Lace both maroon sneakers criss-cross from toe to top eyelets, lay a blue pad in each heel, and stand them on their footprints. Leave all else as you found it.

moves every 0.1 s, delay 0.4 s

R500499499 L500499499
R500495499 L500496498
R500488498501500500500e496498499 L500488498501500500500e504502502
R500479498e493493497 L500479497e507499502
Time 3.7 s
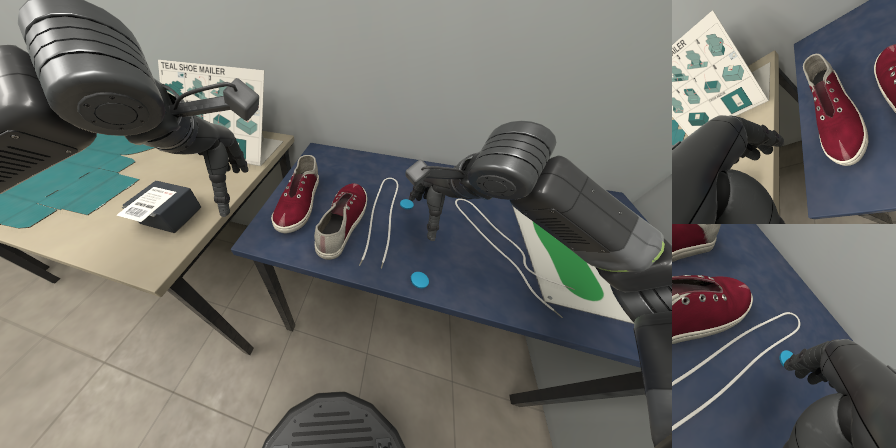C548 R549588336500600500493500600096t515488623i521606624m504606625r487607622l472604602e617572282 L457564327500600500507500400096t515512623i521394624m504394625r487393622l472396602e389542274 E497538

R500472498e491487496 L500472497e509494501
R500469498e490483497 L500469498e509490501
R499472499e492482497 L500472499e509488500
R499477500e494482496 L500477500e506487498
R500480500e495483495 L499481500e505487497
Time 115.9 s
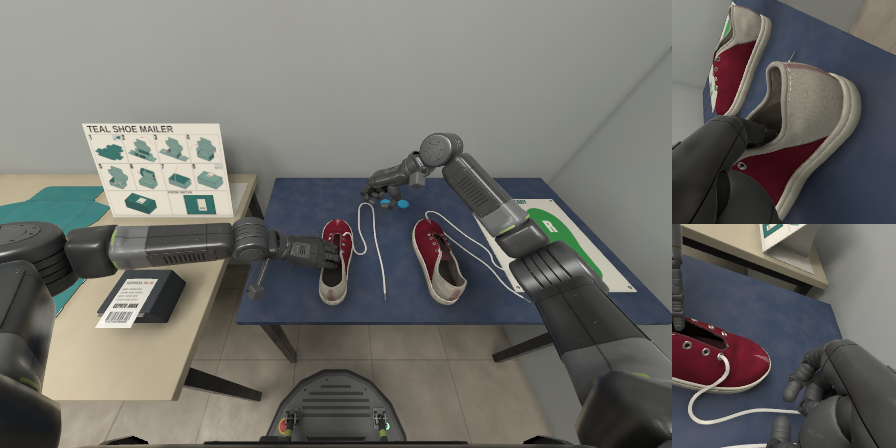C549 R531614364496600492411500545005t517532606i518562608m507543574r490540566l479539560e595588297 L486638332503591542400500507096t515513623i521394624m504394625r487393622l472395602e392570288 E500546

L499486493
L499486493
L499483493m500499500
L500478493
L500468495498499500500
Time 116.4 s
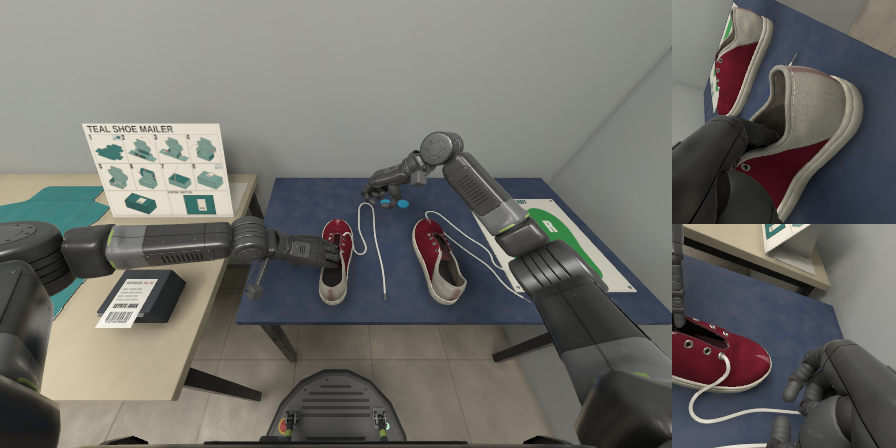C549 R531614364496600492411500545005t517532606i518562608m507543574r490540566l479539560e595588297 L486636331503591542400500507096t515513623i521394624m504394626r487393622l472395602e391569287 E500546

L499462501496496499500
L499469514492491498500
L499482526488487498500
L499491534486486497500e513492513
L499493535486485497500
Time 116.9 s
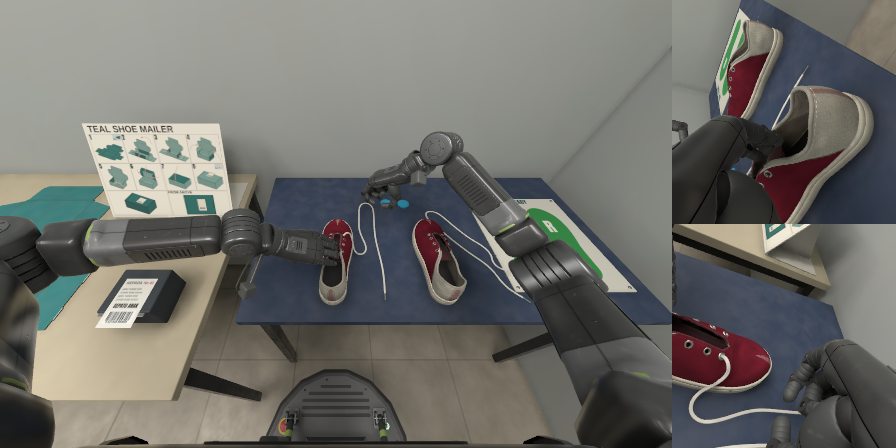C549 R531614364496600492411500545005t517532606i518562608m507543574r490540566l479539560e595588297 L485627328503591541400500506096t515513623i521394624m504394626r487393622l472395602e389564286 E500546

L499493535487485497500
L499494534487485498500
L498494534487486498500
L498494534487486498500
L499494532488486497500
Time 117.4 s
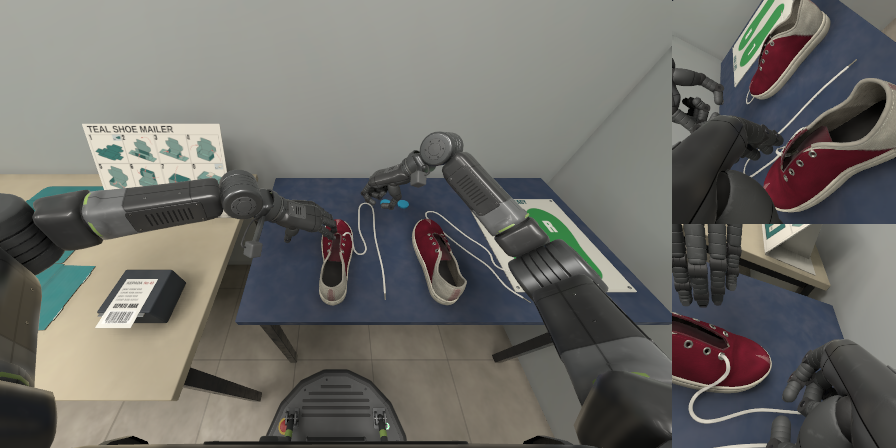C549 R531614364496600492411500545005t517532606i518562608m507543574r490540566l479539560e595588297 L484618340500597523401504486096t515513623i521394624m504393626r487393622l472395602e393559290 E500546

L499495529490487498500
L499496521492491498500e515498509
L499497513495494499500
L499497506
hold
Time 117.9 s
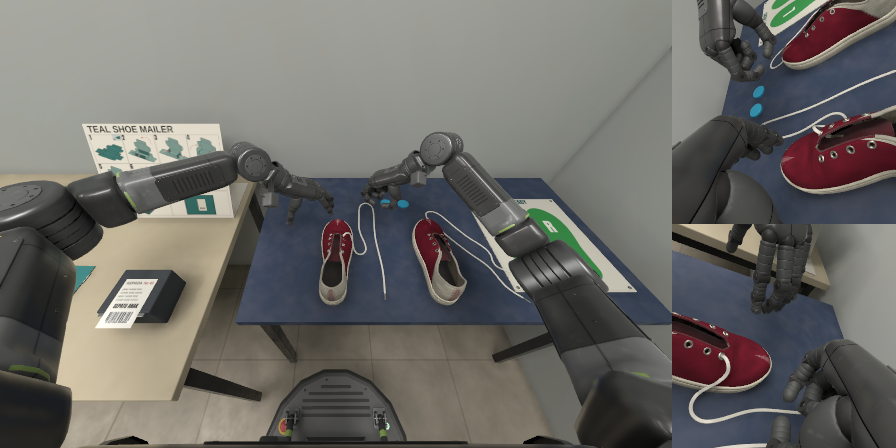C549 R531614364496600492411500545005t517532606i518562608m507543574r490540566l479539560e595588297 L483615356502600500408502461096t515513623i521394624m504393626r487393622l472395602e402560297 E500546

hold
L500499499500500500500
hold
hold
Lm500501500
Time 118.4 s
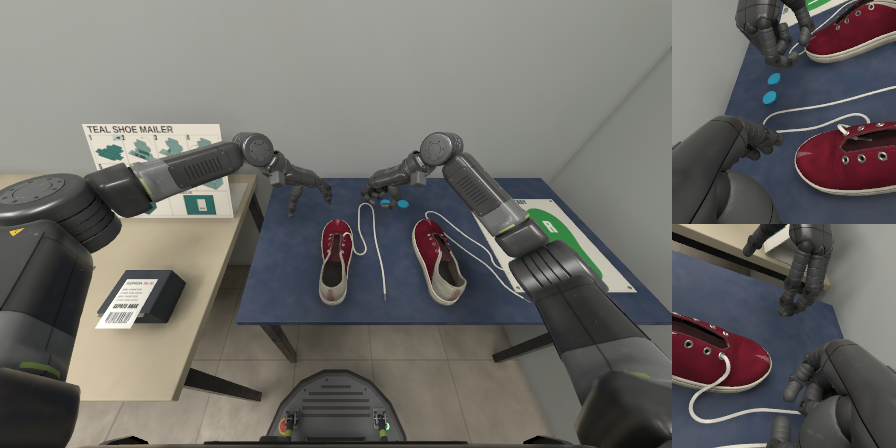C549 R531614364496600492411500545005t517532606i518562608m507543574r490540566l479539560e595588297 L483614363504600492412500452096t515513623i521394624m504393626r487393622l472395602e406559300 E500546

Li498500500m500517499r500508501l500502501
Li496500500m501546486r500538496l501520507
Li495501500m502557462r502563471l505552498
Lm502541455r502554450l507562472
Li498500500m502518468r502527451l505542454
Lr501505472l502515462
Lm500502493l500501483
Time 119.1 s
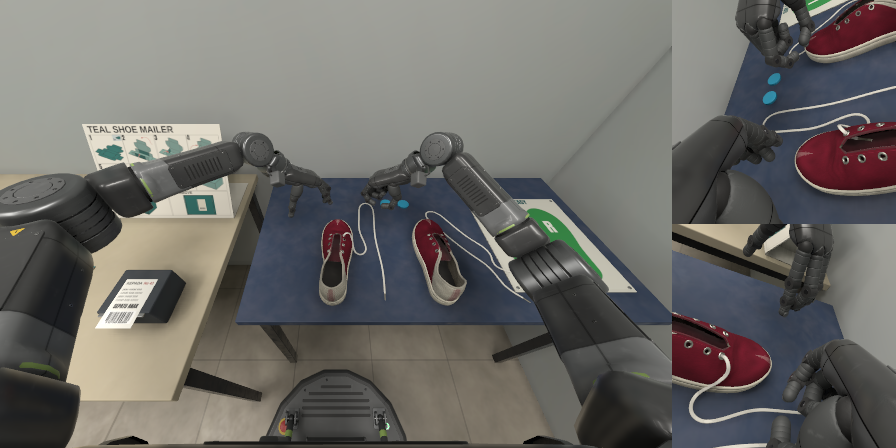C549 R531614364496600492411500545005t517532606i518562608m507543574r490540566l479539560e595588297 L483614363504600492412500452093t515513623i519394624m504414624r487407623l473401605e406559300 E500546

Lm500500495
L500499497499499500500m500500496r500500499l501500498
L501499495497497500500l501500498
L502499492493493499500
L503499489490490499500l500499499
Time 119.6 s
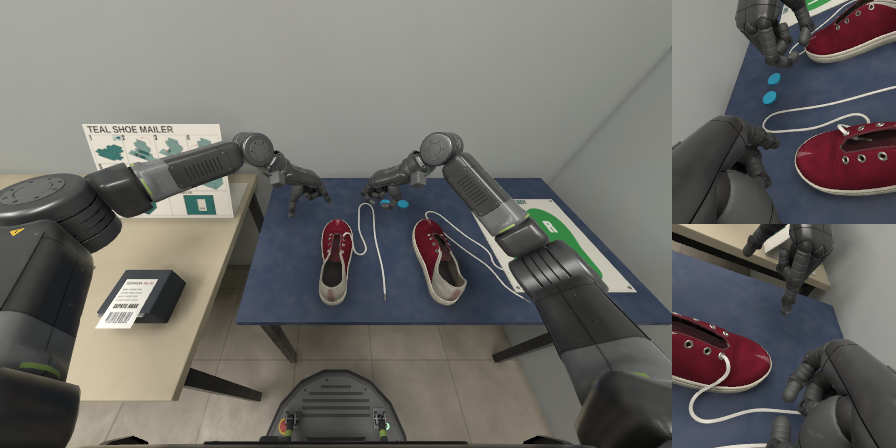C549 R531614364496600492411500545005t517532606i518562608m507543574r490540566l479539560e595588297 L483614363504600492412500452072t515512623i515394624m506457578r490460567l478462563e406559300 E500546

L503499486488488498500
L503499485487488498500l500499499
L503500485486487498500
L503500485486487498500
L503500485486487498500
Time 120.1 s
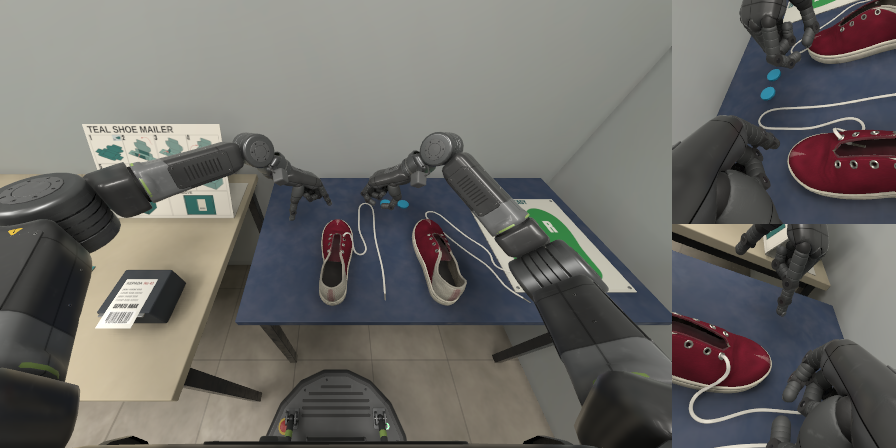C549 R531614364496600492411500545005t517532606i518562608m507543574r490540566l479539560e595588297 L484615360506599484417496445072t515512623i515394624m506457574r490460566l479462561e406559300 E500546

L503499485486487498500
L503500485486487499500
L503500484486487499500e498496499
L503500484486487498500
L503500484486487498500
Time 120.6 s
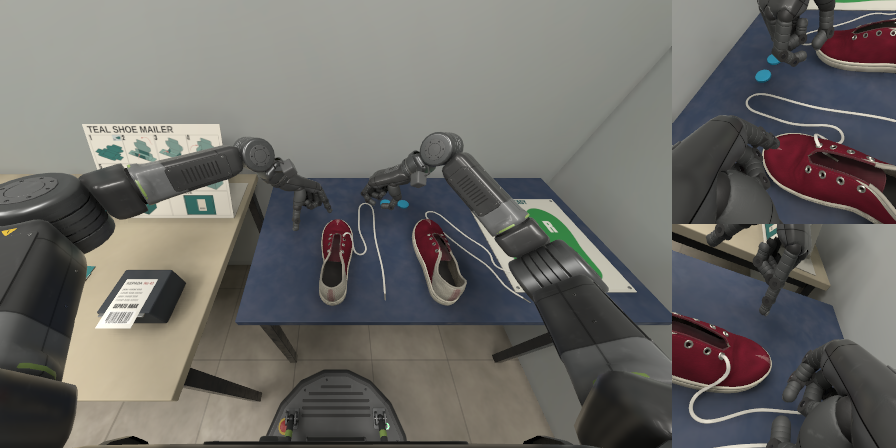C549 R531614364496600492411500545005t517532606i518562608m507543574r490540566l479539560e595588297 L486615352516592464430485430072t515512623i515394624m506457574r490460566l479461560e405558299 E500546

L503501483486487498500
L502501484486488498500
L503500484486488498500
L503500484486487498500
L504502484486487499500
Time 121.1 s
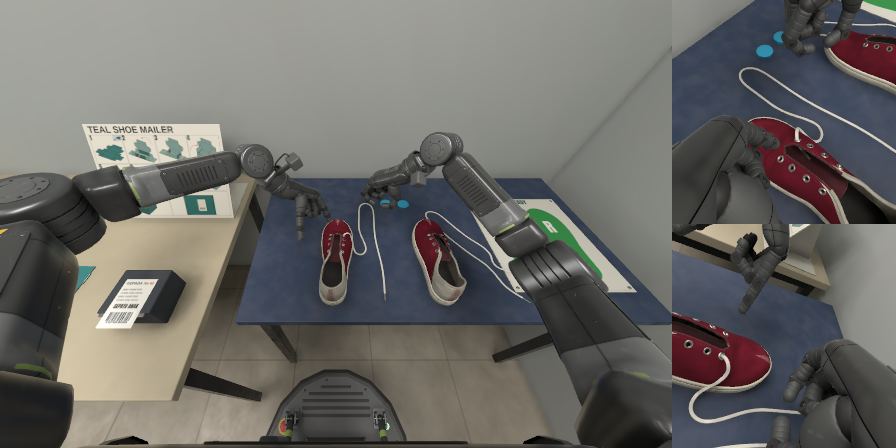C549 R531615364496600492411500545005t517532606i518562608m507543574r490540566l479539560e595588297 L488615344529580448447468422072t515512623i515394624m506457574r490460566l479461560e403557298 E500546

L506506485487488499500
L509510488490491499500e503503502
L512514493
L511513497
hold
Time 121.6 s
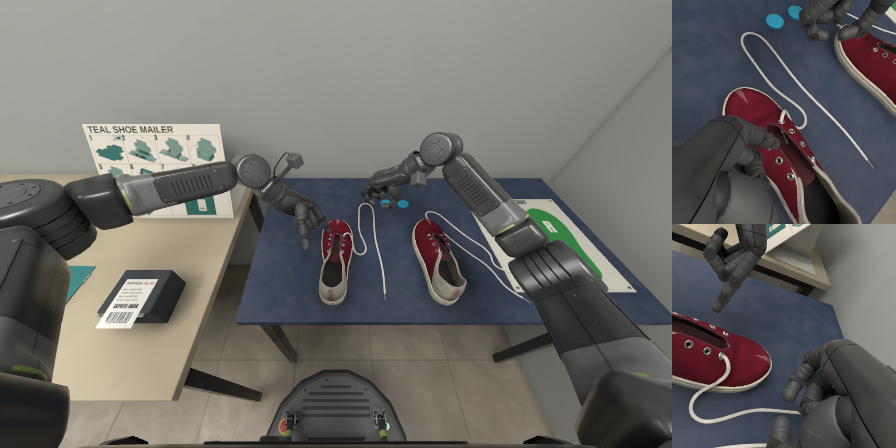C549 R531615364496600492411500545005t517532606i518562608m507543574r490540566l479539560e595588297 L490615336544565438463451421072t515512623i515394624m506457574r490460566l479461560e400559296 E500546

hold
L500499499
hold
L501500499
L504504499
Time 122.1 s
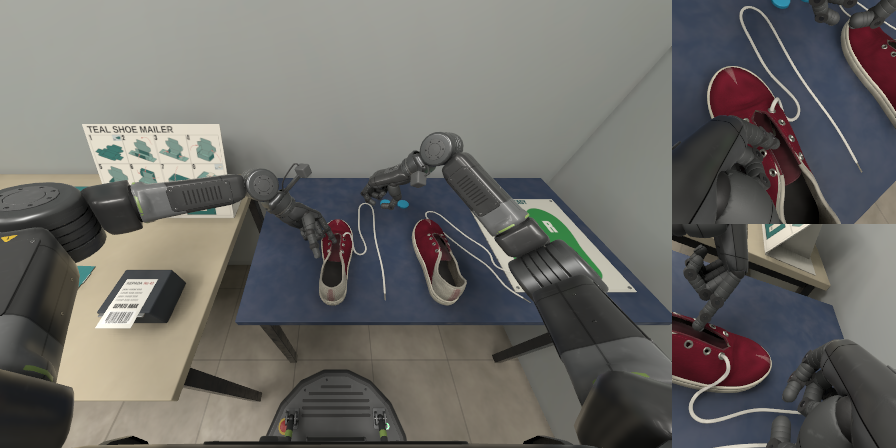C549 R531615364496600492411500545005t517532606i518562608m507543574r490540566l479539560e595588297 L495620333550559436469444423072t515512623i515394624m506457574r490460566l479461560e402561297 E500546

L507508499500500499500
L508510499
L508510500
L508509500500499499500
L507508502499497499500
L504505504499496498500
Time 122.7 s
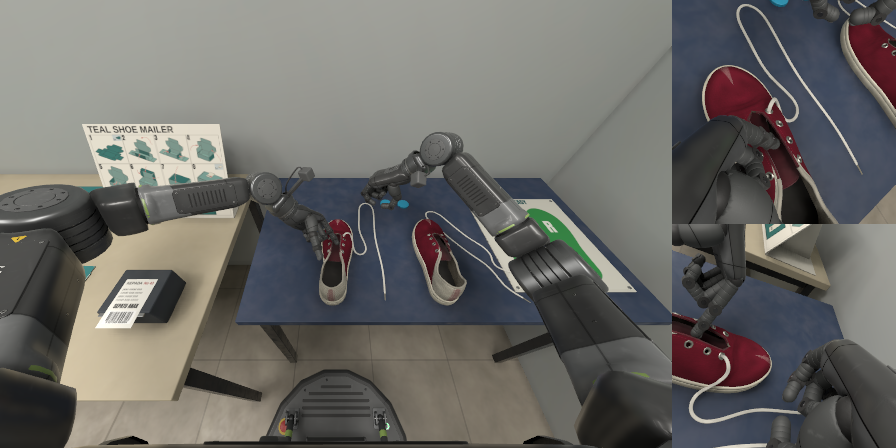C549 R531614364496600492411500545005t517532606i518562608m507543574r490540566l479539560e595588297 L497623333550559437468444423072t515512623i515394624m506457574r490460566l479461560e403562298 E500546

L502502504499496499500
L502499503500499505500
L502497503500503511500
R501499499 L503496502501505516500e523476514
L503496501502506519500i500498499
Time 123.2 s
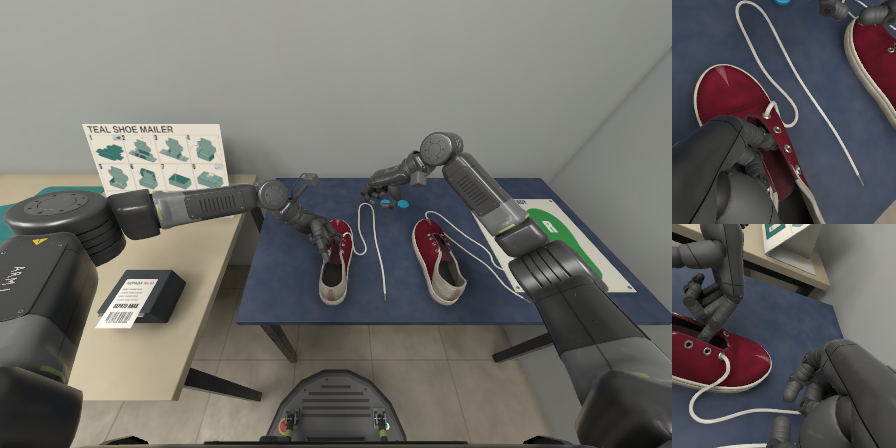C549 R531614364496600492411500545005t517532606i518562608m507543574r490540566l479539560e595588297 L500627335554557438470444423071t515512623i515396624m506457574r490460566l479461560e406565299 E500546

L503496500502507520500i499497499
L503496500502507520500
L503497499502507520500
L504497499502507520500
L504498499502507519500
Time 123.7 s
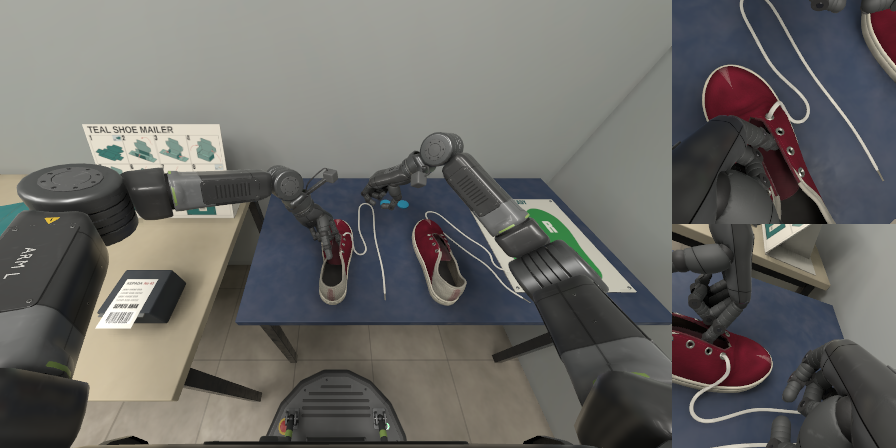C549 R531615364496600492411500545005t517532606i518562608m507543574r490540566l479539560e595588297 L501626336536568436479439424071t515512623i516396624m506457574r490460566l479461560e413557304 E500546

L504498498502507519500
L504498498502507518500e538487504
L504497498502506517500
L503495498501505513500
L502494498501504510500
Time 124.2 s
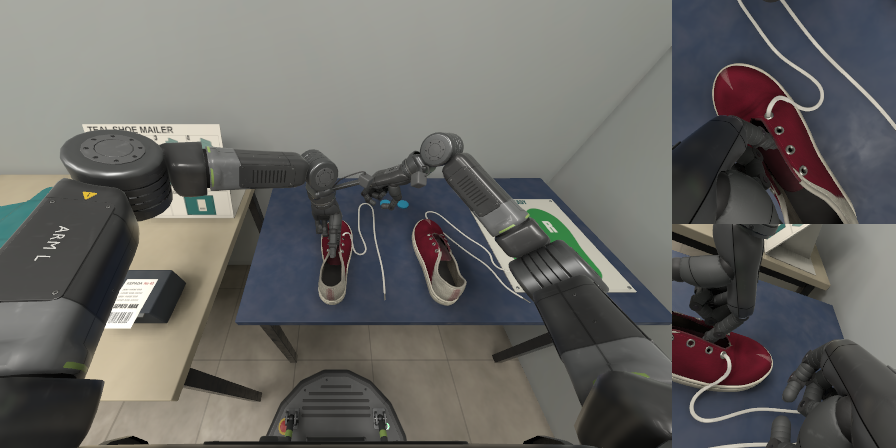C549 R531615364496600492411500545005t517532606i518562608m507543574r490540566l479539560e595588297 L501626336504576435491436424072t515512623i515394624m506457574r490460566l479461560e430549309 E500546

L501495499i501499500
Li501500500
Li501501500
hold
hold
